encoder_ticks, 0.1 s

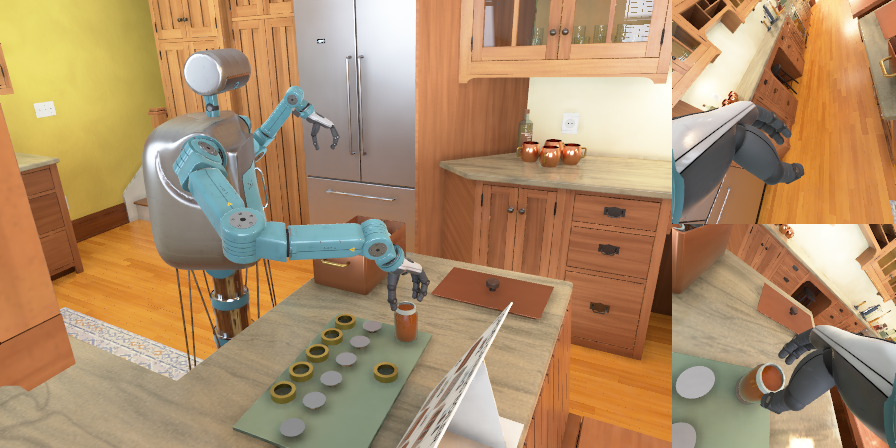R joints 52 58 -53 73 90 -53 -33, 537 -391 119, 0 0 -100, 81 59 0, 60, tips 15 9 124, 24 84 125, 7 84 126. L joints -8 61 50 128 69 -102 20, 326 474 323, 0 0 -100, -99 -15 0, 44, tips 15 -18 124, 24 -76 125, 6 -76 126. Torso joints 456. Base. Camera 408 -1462 735, -3 93 -36, 100 1 -5
2643,2707,1441,2884,3068,1445,1668,60,15,9,124,24,84,125,7,84,126,1955,2741,2618,3503,2833,884,2276,44,15,-18,124,24,-76,125,6,-76,126,456,0,0,2048

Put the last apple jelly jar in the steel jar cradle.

2626,2694,1442,2863,3070,1463,1649,61,15,9,124,24,85,125,7,85,126,1955,2741,2618,3504,2833,884,2276,44,15,-17,124,24,-76,125,6,-76,125,456,0,0,2048
